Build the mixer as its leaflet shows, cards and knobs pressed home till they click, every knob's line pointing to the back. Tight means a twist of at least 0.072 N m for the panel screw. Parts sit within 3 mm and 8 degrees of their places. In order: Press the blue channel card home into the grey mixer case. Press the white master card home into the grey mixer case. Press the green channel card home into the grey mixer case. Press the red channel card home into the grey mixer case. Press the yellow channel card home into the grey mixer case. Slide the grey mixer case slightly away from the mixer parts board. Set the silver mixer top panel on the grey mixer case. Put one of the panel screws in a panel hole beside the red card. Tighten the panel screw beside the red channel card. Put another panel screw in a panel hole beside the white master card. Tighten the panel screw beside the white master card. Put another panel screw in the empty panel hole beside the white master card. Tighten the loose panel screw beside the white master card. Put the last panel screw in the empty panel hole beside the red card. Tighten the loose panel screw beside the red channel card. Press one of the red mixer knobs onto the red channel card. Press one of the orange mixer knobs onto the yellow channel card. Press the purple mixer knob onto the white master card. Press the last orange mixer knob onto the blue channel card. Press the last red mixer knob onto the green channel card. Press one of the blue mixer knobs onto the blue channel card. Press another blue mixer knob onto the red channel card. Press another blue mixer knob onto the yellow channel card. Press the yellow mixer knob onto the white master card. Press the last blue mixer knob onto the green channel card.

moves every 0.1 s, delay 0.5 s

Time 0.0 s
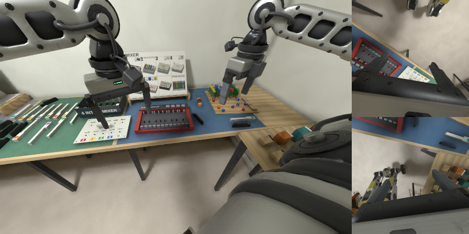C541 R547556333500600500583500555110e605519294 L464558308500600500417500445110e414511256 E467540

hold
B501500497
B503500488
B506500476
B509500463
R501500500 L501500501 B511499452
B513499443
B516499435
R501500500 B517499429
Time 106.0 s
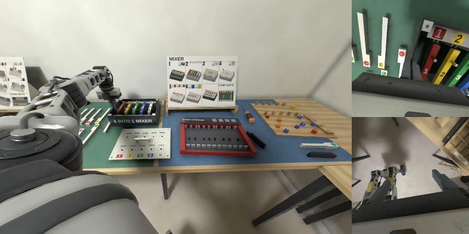C538 R616558207500600500577500436110e596522140 L405602394500600500600500502003e416543323 E540537

hold
hold
L500500500
hold
hold
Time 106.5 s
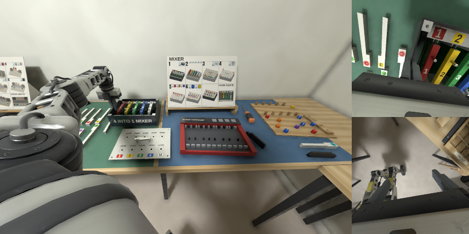C538 R616558207500600500577500436110e596522140 L405602394500600500600500502003e416543323 E540537

hold
hold
L500500500500500500517
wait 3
L499496499500499500500
L499488498
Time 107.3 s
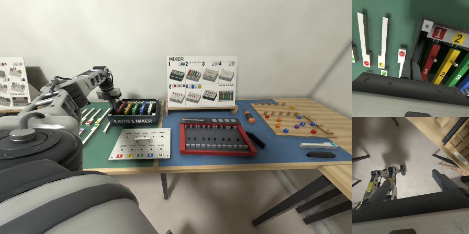C538 R616558207500600500577500436110e596522140 L405602394500600500600500502003e416543323 E540537

L498482498500499500500
L499482499
L500482499
L502477498500501500500
L506477494500506500525
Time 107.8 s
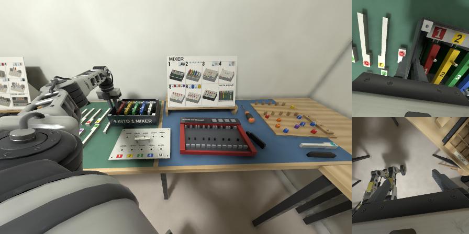C538 R616558207500600500577500436110e595522140 L404602394500600500600500502020e416543323 E540537

L516485485500514500500
L523493477499519500500
L527496471499523500500
L535498465500529500500
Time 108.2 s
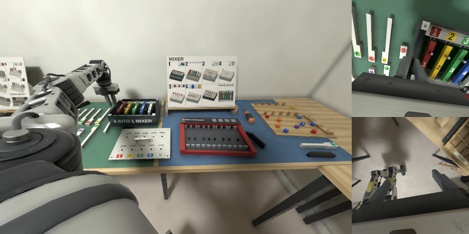C538 R616558207500600500577500436110e595522140 L404594394500600500600500503020e414541322 E540537

L542500458500535499500
L546501453499538499500
L548501452499539499500
L548501452499540499500
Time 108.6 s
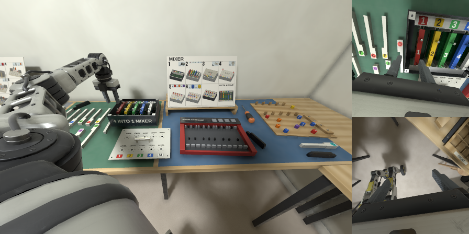C538 R616558207500600500577500436110e596522140 L410587388500600500599500486045e406538316 E540537

L548501453499540499500e495499493
L548501453499540499500
L546504455500538500500
L536516464500530500500
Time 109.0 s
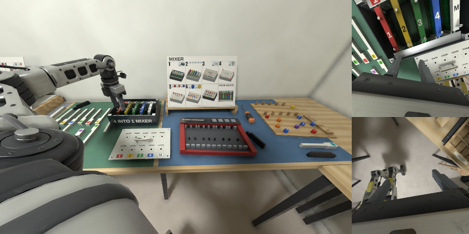C538 R616558207500600500577500436110e596522140 L429586369499600500577501436045e396531304 E540537

L525528476499521499500
L513531488499511499500
L505525496
L501514499
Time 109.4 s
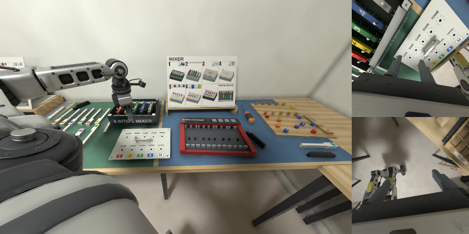C538 R616558207500600500577500436110e596522140 L447587351500600500536500407045e394530302 E540537

hold
hold
hold
hold
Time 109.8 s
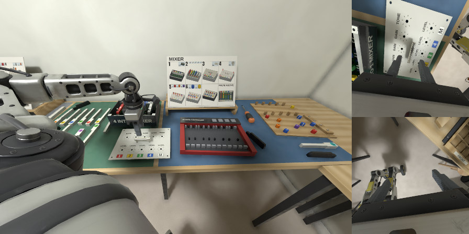C538 R616558207500600500577500436110e596522140 L458596340500600500504500400045e396531304 E540537

hold
hold
L499499500
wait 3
L500512499
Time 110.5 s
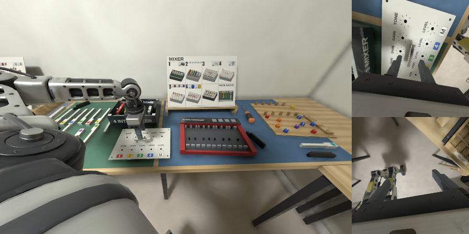C538 R616558207500600500577500436110e595522140 L458600340500600500504500400045e396532305 E540537

L500522499500501500500
L500525500
L500520500
L500512500
hold
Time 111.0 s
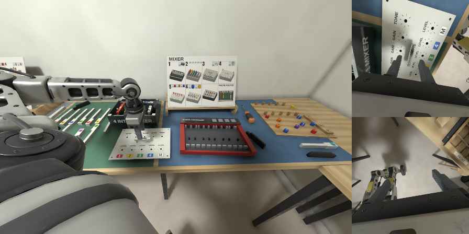C538 R616558207500600500577500436110e595522140 L458599340500600500504500400045e396531305 E540537

hold
L500499500500500500460
L500499500500500500460
L500500500500500500460
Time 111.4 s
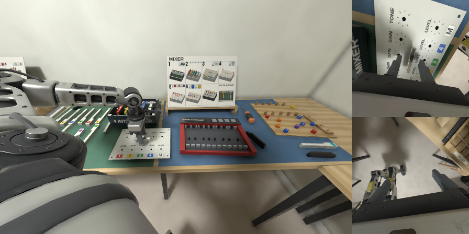C538 R616558207500600500577500436110e595522140 L458609340500600500503500400045e397533306 E540537

L500500500500500500488
hold
hold
hold
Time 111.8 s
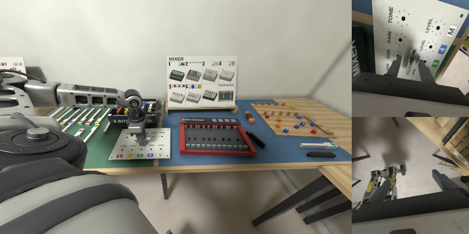C538 R616558207500600500577500436110e595522140 L458610340500600500503500400044e398533307 E540537

hold
L500490500
L500478500
L500460500
L499447502
L493443512
L485450524
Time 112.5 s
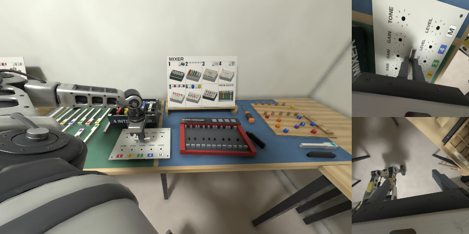C538 R616558207500600500577500436110e595522140 L458609339500600500503500400012e397533306 E540537

L476469541
L471488555
L473498564
L477500568
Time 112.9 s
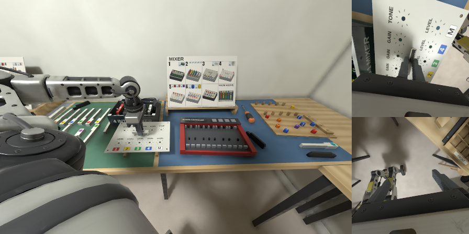C538 R616558207500600500577500436110e596522140 L457591340500600500503500400012e395530304 E540537

L481500566
L484500562501501500500e537516534
L487504551e535509527
L490507538
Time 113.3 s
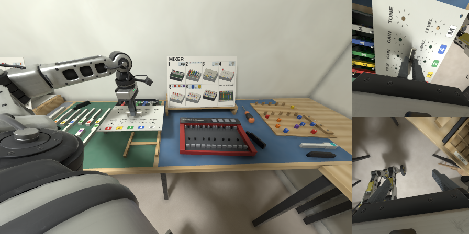C538 R616558207500600500577500436110e596522140 L449581356500600499503499400012e397532306 E540537

L494512523
L498515511
L500512503
hold
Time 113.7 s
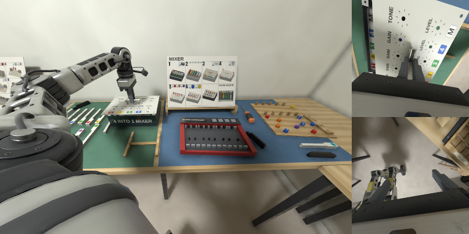C538 R616558207500600500577500436110e596522140 L439581386501600499502499400012e414540322 E540537

hold
hold
L499499500500500501500
L499500499
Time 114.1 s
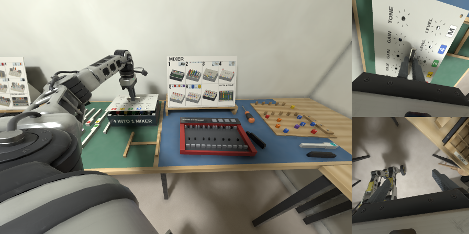C538 R616558207500600500577500436110e596522140 L437587394501600500502500400012e419541325 E540537

L500502498500500501500
L500503498
L500504499
L500504500
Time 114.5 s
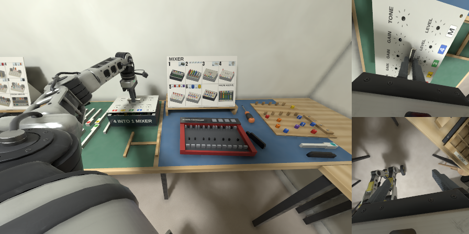C538 R616558207500600500577500436110e596522140 L437587394500600500502500400012e419541325 E540537

L500504500
L500504499
L500505499
L500504500
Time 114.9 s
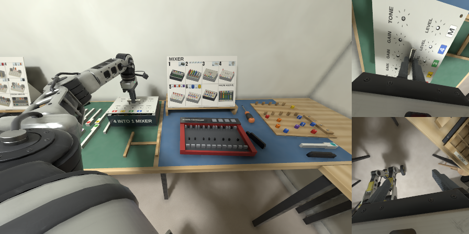C538 R616558207500600500577500436110e596522140 L437589394499600500502500400012e418542325 E540537

L501504500
L500503500
L500499500500500500500
hold
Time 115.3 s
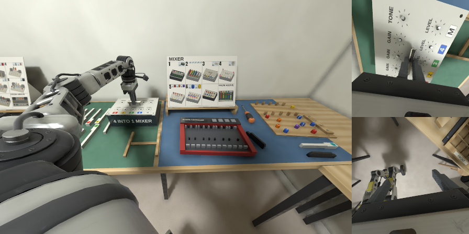C538 R616558207500600500577500436110e596522140 L437592394499600500502500400012e418542324 E540537

hold
hold
hold
hold
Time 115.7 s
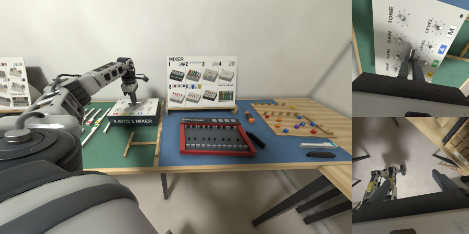C538 R616558207500600500577500436110e595522140 L437592394500600500502500400012e418543324 E540537

L500500499500500501518
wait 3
L500499500
L502490497500499500500
L504480493500497500490
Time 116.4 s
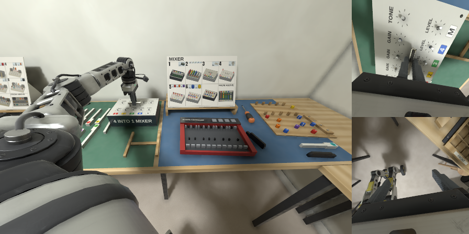C538 R616558207500600500577500436110e596522140 L437592394500600500502500400012e418543324 E540537

L511481478500491500500
L519491460500485500500
L526498447500481500500
L529500440500478499500
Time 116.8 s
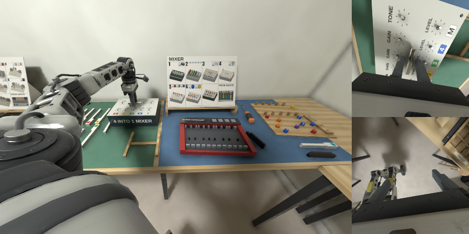C538 R616558207500600500577500436110e596522140 L437591393499600500502500400030e417542324 E540537

L531501437500476499500
L532501436499475499500
L531501437499476499500
L530501440499477500500
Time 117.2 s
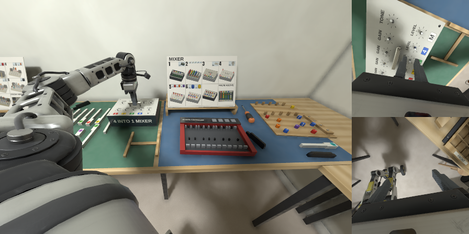C538 R616558207500600500577500436110e596522140 L443586382499600501518501402020e411540320 E540537

L525500449499481500500
L518500463499486499500
L511501479499492499500
L505501491
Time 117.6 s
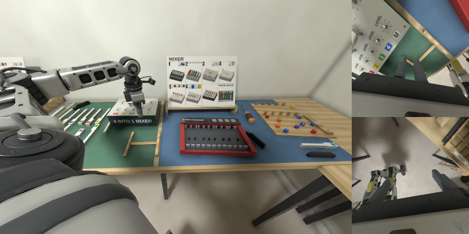C538 R616558207500600500577500436110e596522140 L457586352499600501553501415020e400534309 E540537

L502500498500499500500
hold
L500500500
B502500498
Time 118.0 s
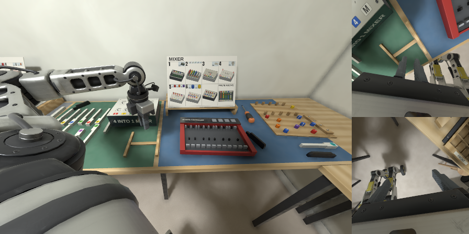C538 R616558207500600500577500436110e596522140 L465586336499600500570501429020e399533309 E540537

B508500490
B517500479
B526499468
R501501500 B535499458
